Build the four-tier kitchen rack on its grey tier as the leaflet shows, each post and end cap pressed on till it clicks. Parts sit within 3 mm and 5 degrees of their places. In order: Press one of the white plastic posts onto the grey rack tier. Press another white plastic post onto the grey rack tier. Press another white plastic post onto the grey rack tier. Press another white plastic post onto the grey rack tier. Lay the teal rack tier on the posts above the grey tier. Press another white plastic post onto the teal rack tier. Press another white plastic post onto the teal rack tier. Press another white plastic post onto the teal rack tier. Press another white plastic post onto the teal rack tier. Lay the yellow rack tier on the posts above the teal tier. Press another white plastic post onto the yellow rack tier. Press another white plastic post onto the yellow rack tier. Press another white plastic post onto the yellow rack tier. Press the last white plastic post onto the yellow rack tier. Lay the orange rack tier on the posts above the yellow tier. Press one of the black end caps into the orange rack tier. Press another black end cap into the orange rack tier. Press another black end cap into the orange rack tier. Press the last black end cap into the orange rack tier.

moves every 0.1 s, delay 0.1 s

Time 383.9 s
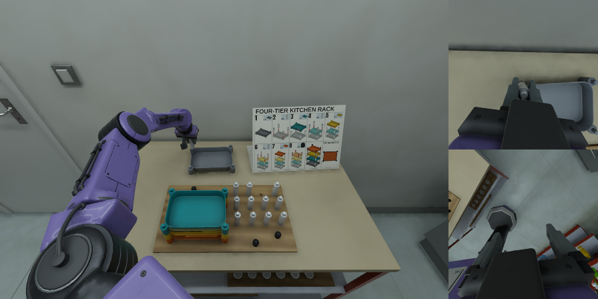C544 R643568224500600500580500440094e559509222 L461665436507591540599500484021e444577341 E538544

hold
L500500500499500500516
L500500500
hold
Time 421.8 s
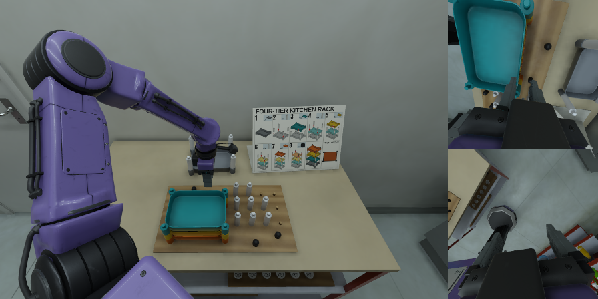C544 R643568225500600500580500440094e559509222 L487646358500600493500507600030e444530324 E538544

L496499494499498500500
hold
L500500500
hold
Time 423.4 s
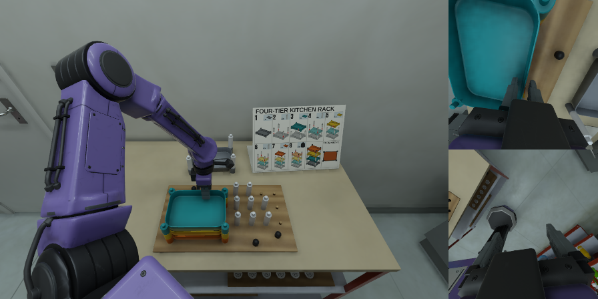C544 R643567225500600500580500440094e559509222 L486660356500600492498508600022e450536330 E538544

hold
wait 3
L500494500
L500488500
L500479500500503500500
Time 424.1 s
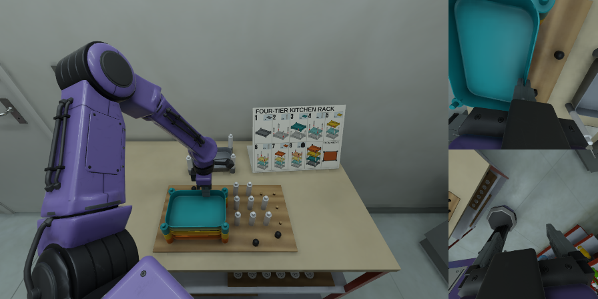C544 R643567224500600500580500440094e559509222 L486660356500600492498508600002e450535329 E538544

L500474500500506500500
L500473501500512500500e485489490
L499476503500518500500e484494493
L499480506500522501500e483499496
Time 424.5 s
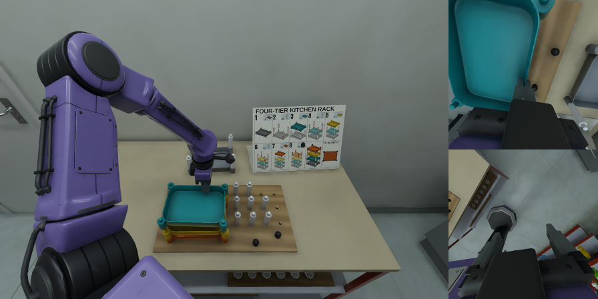C544 R643568225500600500580500440094e559509222 L486652356500600492507508599002e445531325 E538544

L498482508500524500500e485501497
L499485510500524500500e487503499
L498486511499524500500e488505500
L498489512499524501500e490507503
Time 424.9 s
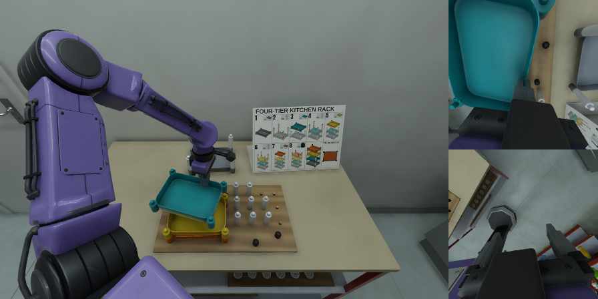C544 R643568224500600500580500440094e559509222 L485646359498600493534508594002e441532324 E538544

L498491514500525501500e490508503
L498494515500524500500
L498495516500524500500
L498497515500524500500
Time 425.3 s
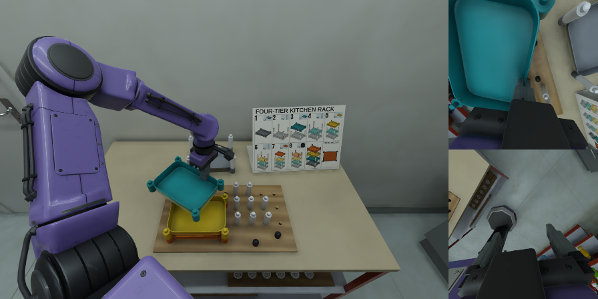C544 R643568224500600500580500440094e559509222 L485643363495600494560508580002e437535326 E538544

L498497515500524500500
L498499515500524500500e493512506
L498499515500524500500e493513506
L498499515500524500500e494513506
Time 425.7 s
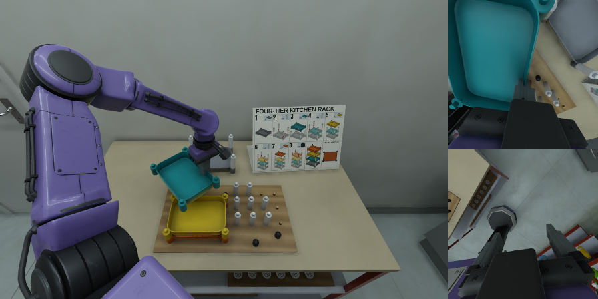C544 R643568225500600500580500440094e559509222 L484642369494600495580508560002e435539328 E538544

L498499515500524501500e496511505
L498499515500524500500
L498500514500524500500
L498500514500524500500
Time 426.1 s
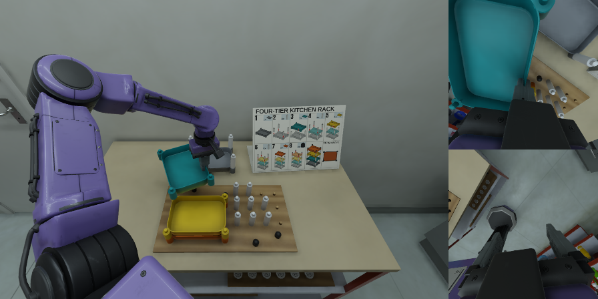C544 R643568224500600500580500440094e559509222 L483642374492600497594508534002e434543329 E538544

L499499514500524500500
L498499515501524501500
L499499514501524500500e496511504
L498500514500524500500
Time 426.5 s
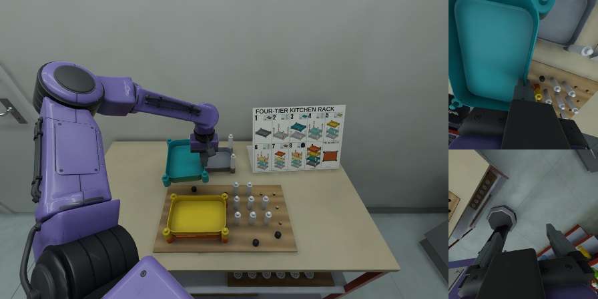C544 R643568224500600500580500440094e559509222 L482642379492600499599508506002e433545330 E538544

L499499514500524500500
L498499515500524500500
L499499515501524500500
L499499515501524500500
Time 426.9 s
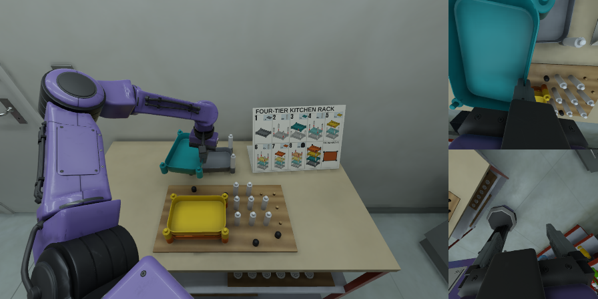C544 R643568224500600500580500440094e559509222 L482642384492600502596508474002e432549332 E538544

L499499514501524500500
L498499514500524500500e497510503
L498499514500524501500e498511504
L498499516500524501500
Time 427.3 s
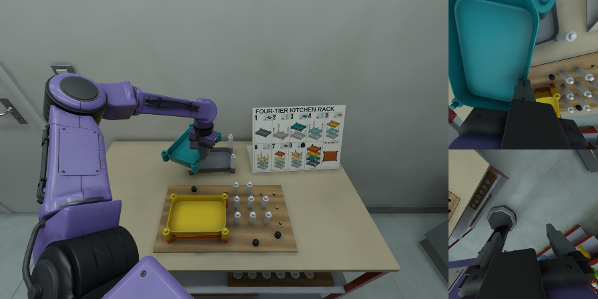C544 R643568225500600500580500440094e559509222 L481642389493600504585508448002e431552333 E538544

L499499516501524500500
L499500516501524500500
L499499515501524500500
L499499515500524500500
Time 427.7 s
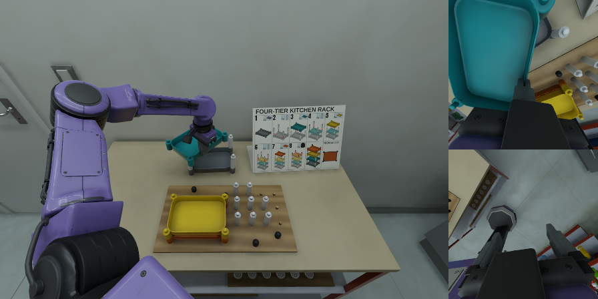C544 R643568224500600500580500440094e559509222 L481642394494600506569508428002e432555334 E538544

L499499516500524500500
L499500517501524500500
L499500518501524500500
L499500518501524500500
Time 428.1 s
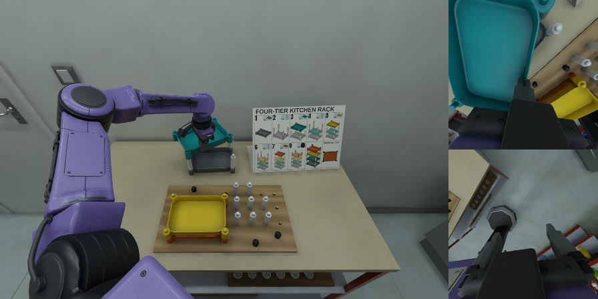C544 R643568224500600500580500440094e559509222 L480642400496600507543508410002e433557335 E538544

L498500519501524500500
L498502519501524500500
L498504519501523500500
L499509517500517500500
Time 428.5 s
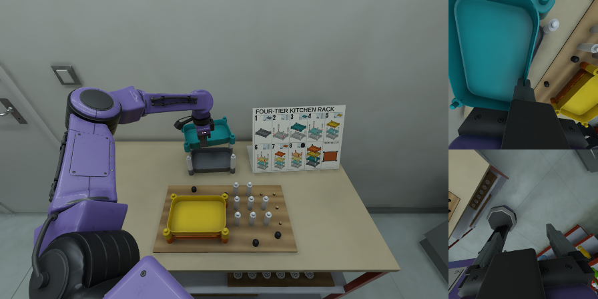C544 R643568225500600500580500440094e559509222 L480643406498600508519508402002e436560337 E538544

L499512513500510500500e507513504
L499510508e505510503
hold
hold
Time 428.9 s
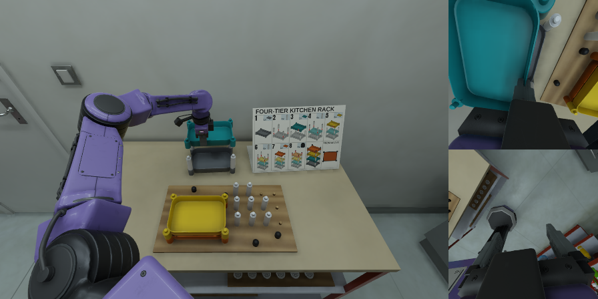C544 R643568224500600500580500440094e559509222 L479646410499600508507508401002e438564338 E538544

L500499500501500500500
hold
hold
L501500493
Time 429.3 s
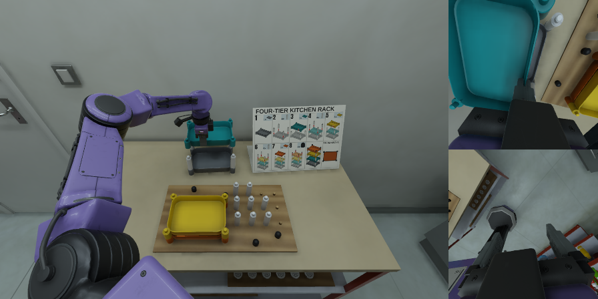C544 R643568225500600500580500440094e559509222 L479646410499600508507508401002e438563338 E538544

L501501485
L502504476500501499500
L502506472
L502509478500500499500
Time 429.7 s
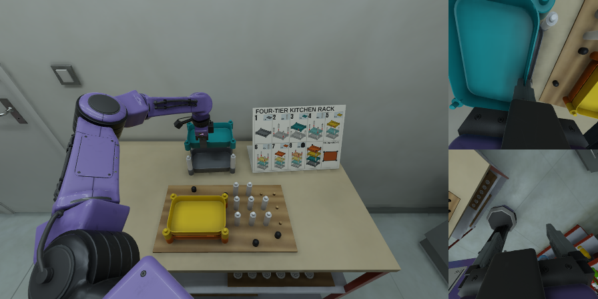C544 R643568224500600500580500440094e559509222 L480647405499600509507509401002e433562336 E538544

L500511488
L500513496
L500514500
L500513500
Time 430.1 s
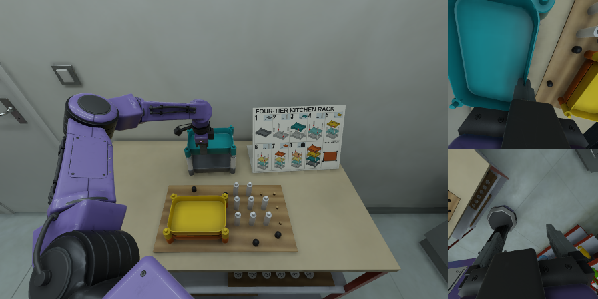C544 R643568224500600500580500440094e559509222 L480651401500600508507508401002e432563336 E538544

L500511500
L500507500
hold
hold
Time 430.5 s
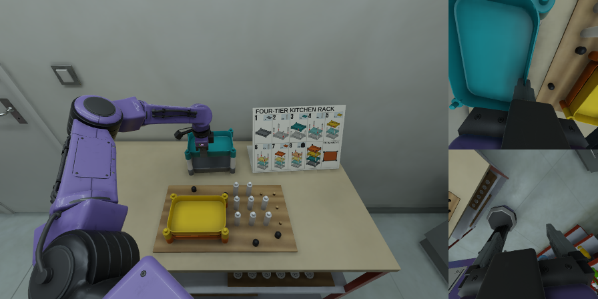C544 R643568225500600500580500440094e559509222 L480654401499600509507509401002e433564337 E538544

hold
L500502500500500499522
hold
hold
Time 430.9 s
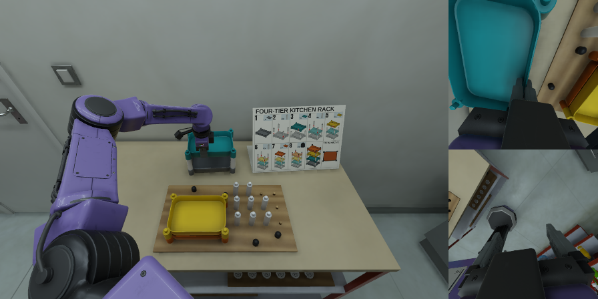C544 R643568225500600500580500440094e559509222 L480655401500600509507509401024e433564337 E538544

hold
L500498500
L500491500
L501481499
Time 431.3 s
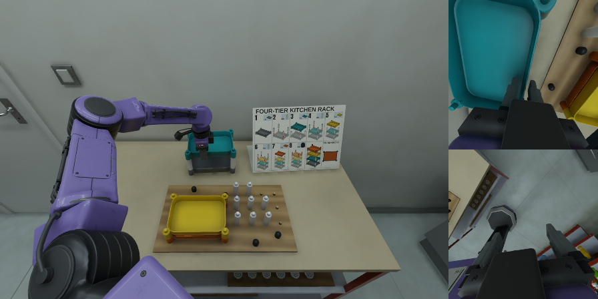C544 R643568225500600500580500440094e559509222 L480653401500600509507509401024e433564337 E538544

L503464496500497499500
L506453489500494498514e483486490
L514458474500489497500e479487488
L522473457500484496500e479491488
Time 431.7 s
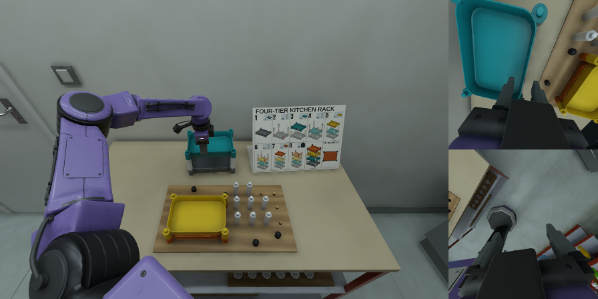C544 R643568224500600500580500440094e559509222 L482641398502600509512509401038e428559334 E538544

L529494446500480495500e483494490
L532508442500478494500e487497492
L532517442500478493500
L531519443500478493500
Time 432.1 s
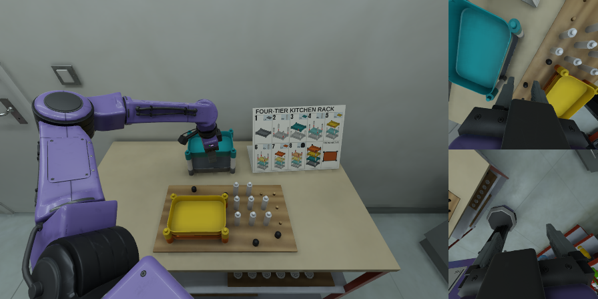C544 R643568225500600500580500440094e559509222 L492641380506599511536508407038e423558331 E538544

L530519444500477493500
L530519443500477493500e509493503
L531519442500478493500e515491505
L532519441500478493500e523490508
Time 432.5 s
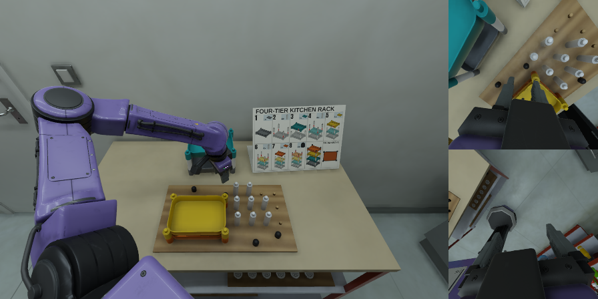C544 R643568225500600500580500440094e559509222 L504648359511598515562505422038e426555331 E538544

L532519442500480493500e532487509
L530519444500482494500e537488510
L524516454500487495500e534493509
L518511467e527497507
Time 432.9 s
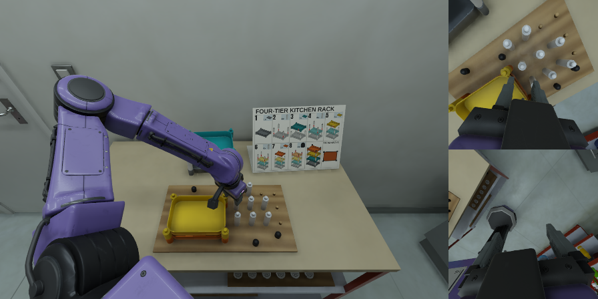C544 R643568225500600500580500440094e559509222 L513654343513598518576501435038e437551335 E538544

L510506482
hold
hold
hold
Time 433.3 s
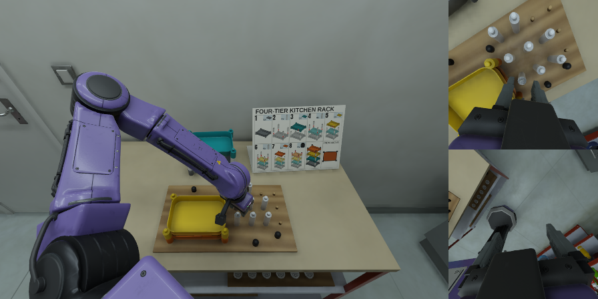C544 R643568225500600500580500440094e559509222 L516656338514597518577500437038e441551336 E538544

hold
L500506500
L500513500
L499524500
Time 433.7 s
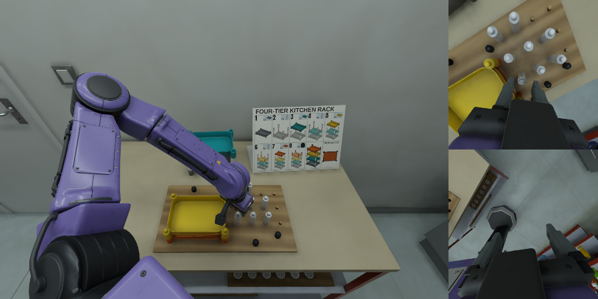C544 R643568225500600500580500440094e559509222 L516658338514597518577500437038e442552336 E538544

L499531500
L500535500
L500534500
L500527500e510518506
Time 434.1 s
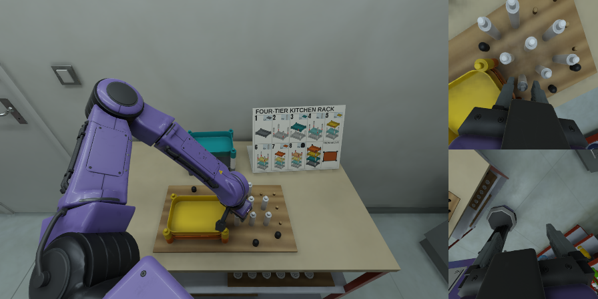C544 R643568224500600500580500440094e559509222 L516668338514597518577500437038e448557339 E538544

L500520499
L500511500
hold
hold
